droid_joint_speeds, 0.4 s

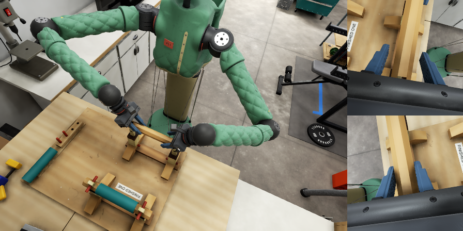R joints 98 35 -95 110 -71 49 -21, 717 81 252, 0 64 -77, 100 0 0, 34. L joints 55 51 -38 112 -77 86 -36, 717 212 260, 0 -65 -76, -100 0 0, 58. Torso joints 860. Base. Camera 1084 326 1018, -54 -15 -83, -41 91 10

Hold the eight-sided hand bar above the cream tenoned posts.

[0.00, 0.00, 0.00, 0.00, 0.00, 0.00, 0.00, 0.79, -0.01, -0.01, -0.02, 0.01, -0.03, -0.02, 0.00, 0.47, 0.000, 0.000, 0.000, 0.000]
